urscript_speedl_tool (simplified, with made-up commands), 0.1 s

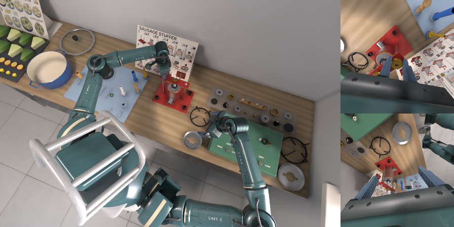R 191 755 238, -27 91 33, -62 10 -78, 110. L -29 843 566, 0 100 -1, -29 1 96, 28. Base. Camera 1081, 2 93 36, 100 -2 0

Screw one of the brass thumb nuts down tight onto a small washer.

right: speedl(in_tool([0.000, 0.000, 0.000, 0.00, 0.00, 0.00]), a=5)
right: rq_move(0)
left: speedl(in_tool([0.003, 0.008, 0.000, 0.00, -0.03, 2.24]), a=5)
left: rq_move(254)
set_base([0.000, 0.000, 0.00])
